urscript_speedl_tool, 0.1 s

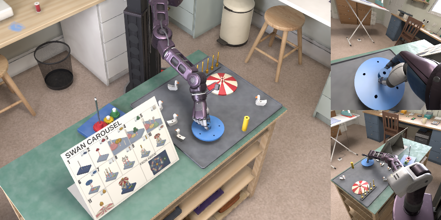R 184 1335 1137, 36 93 -9, -25 0 -97, 12, tips 13 23 104, 12 57 105, 5 37 54, -8 34 48, -18 34 44. Base. Camera 2197, 0 74 68, 100 0 0

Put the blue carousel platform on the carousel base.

speedl(in_tool([-0.113, -0.012, -0.196, -0.06, 0.00, 0.14]), a=5)
rq_move(255)
set_thumb([0.000, 0.000, 0.000])
set_index([0.000, 0.000, 0.000])
set_middle([0.000, 0.000, 0.000])
set_ring([0.000, 0.000, 0.000])
set_little([0.000, 0.000, 0.000])
set_base([0.000, 0.000, 0.00])
